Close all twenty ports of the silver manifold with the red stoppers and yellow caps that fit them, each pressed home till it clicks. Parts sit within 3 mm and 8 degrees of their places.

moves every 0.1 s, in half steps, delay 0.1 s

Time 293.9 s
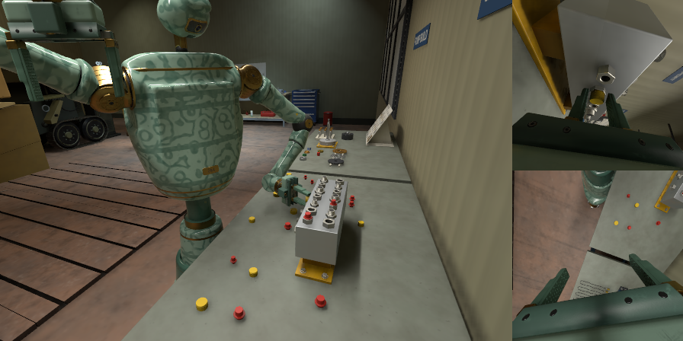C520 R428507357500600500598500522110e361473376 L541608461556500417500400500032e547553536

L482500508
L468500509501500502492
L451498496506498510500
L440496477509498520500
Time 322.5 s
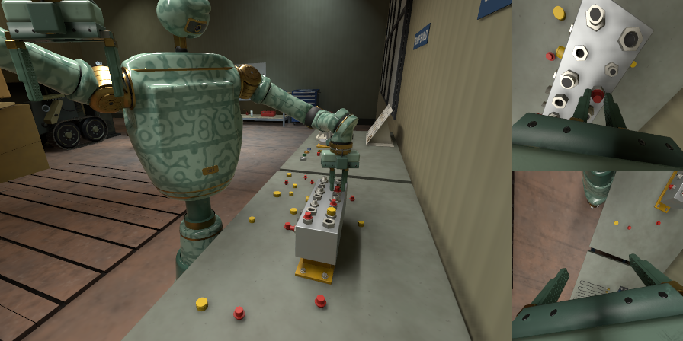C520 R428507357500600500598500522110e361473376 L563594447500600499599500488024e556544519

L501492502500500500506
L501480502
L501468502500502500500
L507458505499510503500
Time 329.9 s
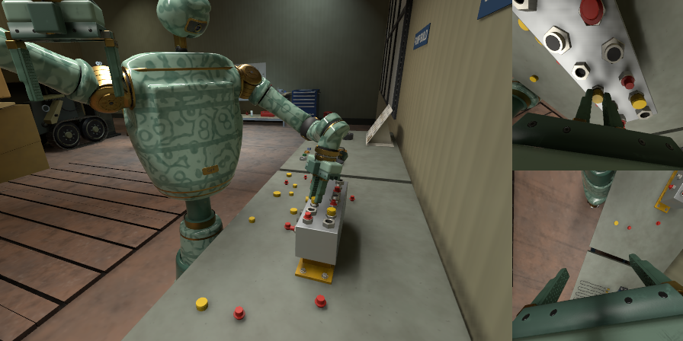C520 R428507357500600500598500522110e361473376 L541594429481598492539500408019e550553504

L500522500
L500524500
hold
hold
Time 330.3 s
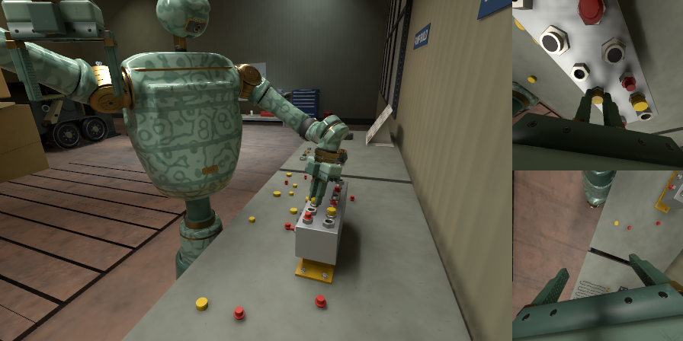C520 R427507357500600500598500522110e361473376 L540595429481598491539499408019e550554505

hold
L502502499
hold
hold
L503500501500498500510
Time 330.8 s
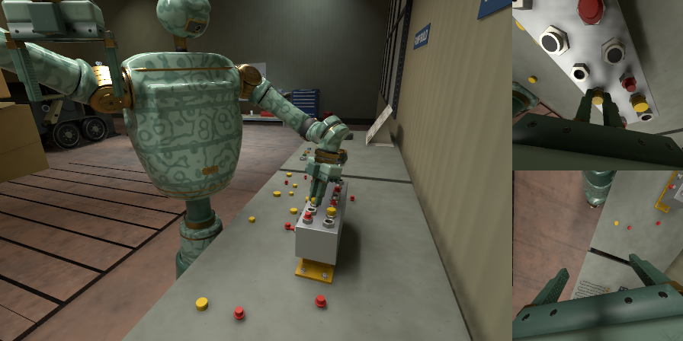C520 R428507357500600500598500522110e361473376 L540596429480598492539500408019e550553504

hold
L500498500
L498496501
L498492501499502498506
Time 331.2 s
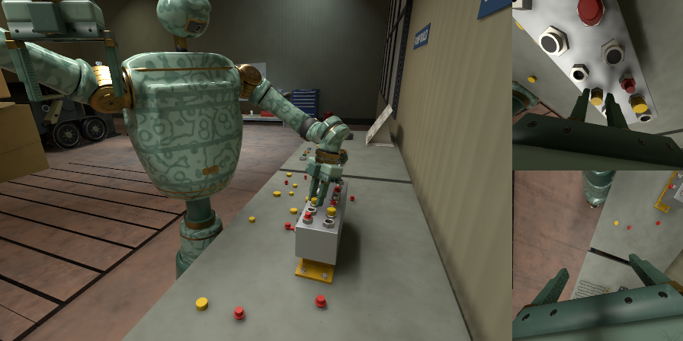C520 R428507357500600500598500522110e361473376 L541596429480598492540500408029e550553505

L500484500
L500472500500500500505
L501456502
L499440503
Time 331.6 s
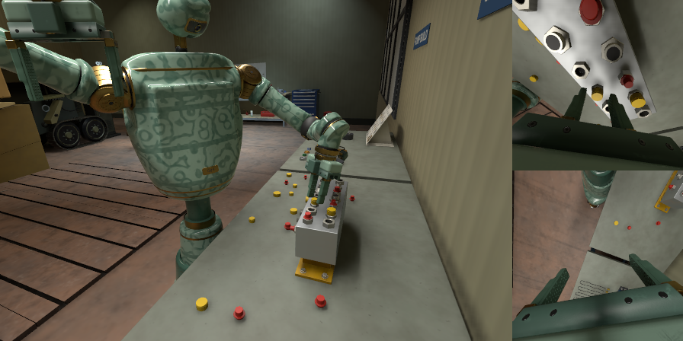C520 R428507357500600500598500522110e361473376 L541592429481598492539500408040e551552504

L499430503
L498432501
L500444500
L500460500e509480492
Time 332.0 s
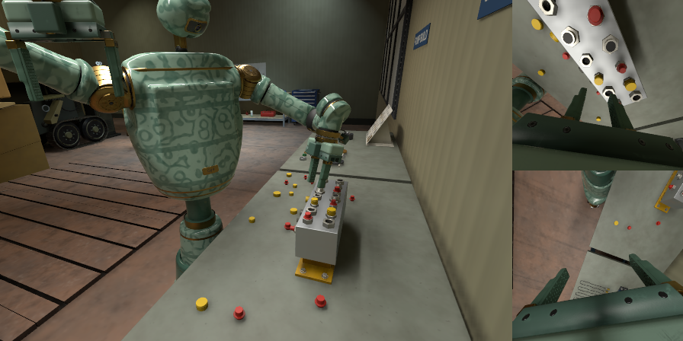C520 R428507357500600500598500522110e361473376 L541579429481598491540499408040e556543503

L500478500
L498492501
hold
hold
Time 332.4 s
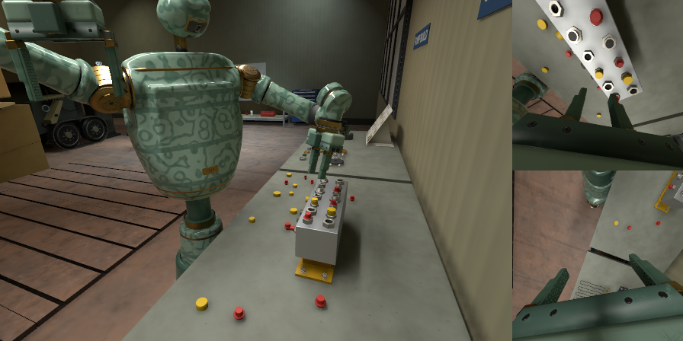C520 R428507357500600500598500522110e361473376 L541574429481598492540500408040e558541502

B500499501
B504492510
B510479526
B516466542
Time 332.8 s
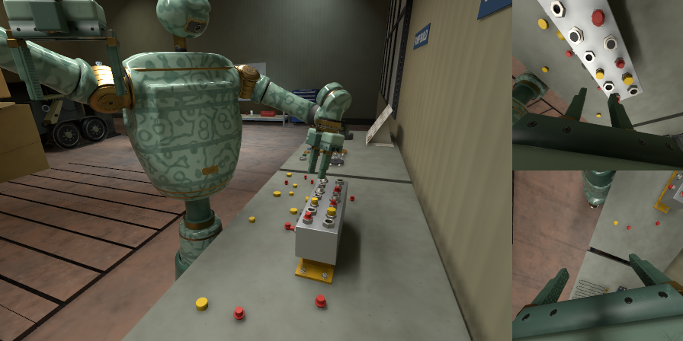C520 R429506356500600500597500524110e362473374 L541574430481598491541500409040e557541502

B521456554
B524451560
B524452560
B521458552
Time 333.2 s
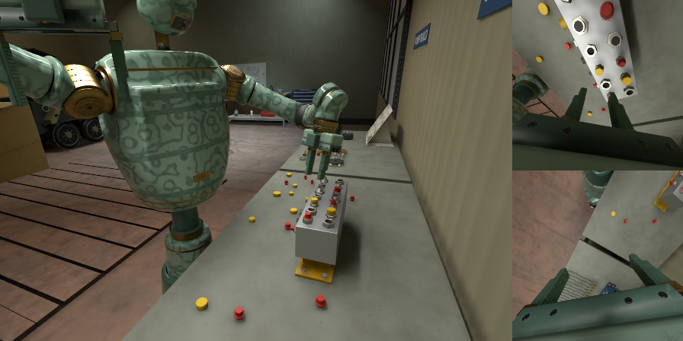C520 R440507336500600500592500539110e370473347 L539574427483598488555500417040e545541503

B515469538
B507483520
hold
hold
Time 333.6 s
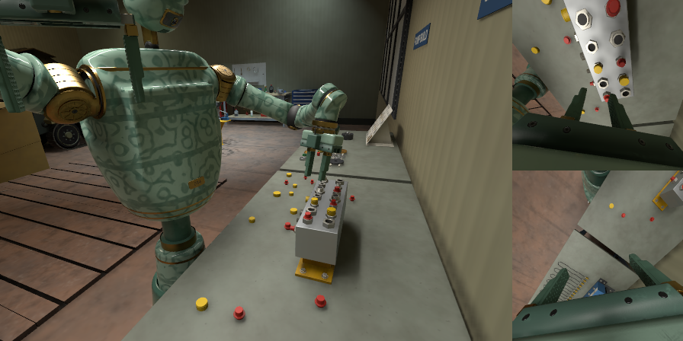C520 R449507326500600501588500547110e380473328 L539574426484598487563500422040e535541502

hold
hold
hold
hold
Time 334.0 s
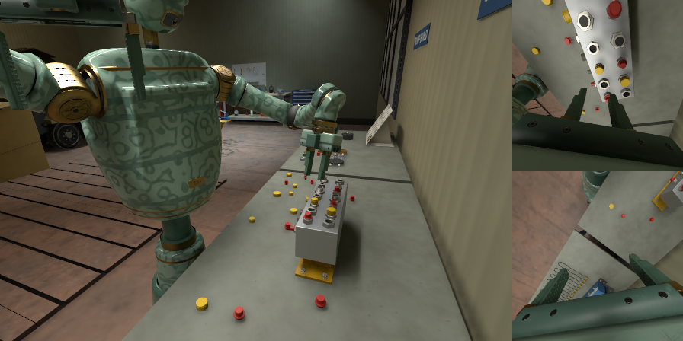C520 R449507327500600500588500547110e380473328 L539574426484598487563500422040e535541502

hold
hold
hold
hold
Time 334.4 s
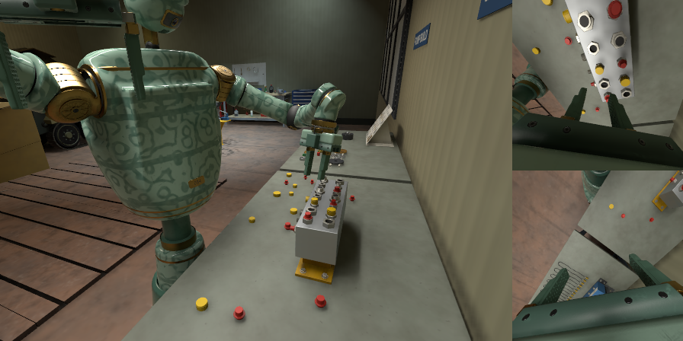C520 R449507327500600500588500547110e380473328 L539574427484598487563500422040e535541502

L485492490
L468486480499498502500
L445492463497496503500
L427506451497494503500
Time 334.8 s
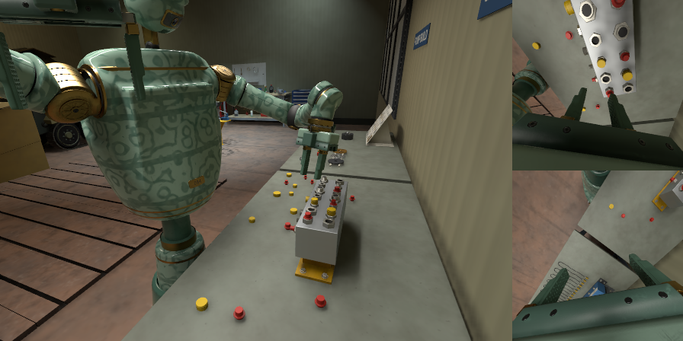C520 R449507327500600500588500547110e380473328 L534572424483598486564500423040e536540500

L416518441497492503500e485530450
L414526440497492505500e477540446
L412534441495494505500
L414540440495494505500
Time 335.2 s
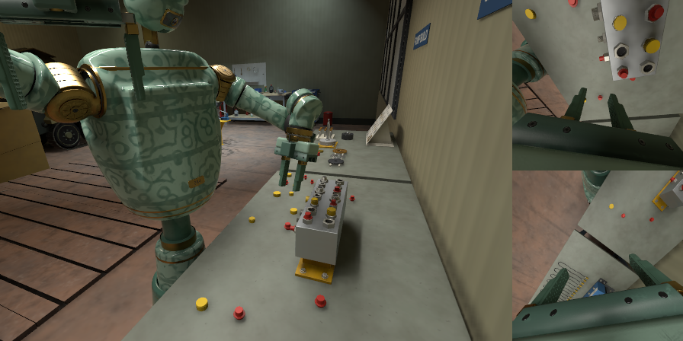C520 R449507327500600500588500547110e380473328 L517577411481597483568500426040e533545490

L416544441495492505500
L419548443495492503500e452550451
L422554446495494503500e445554455
L422560446495494503500e439554458
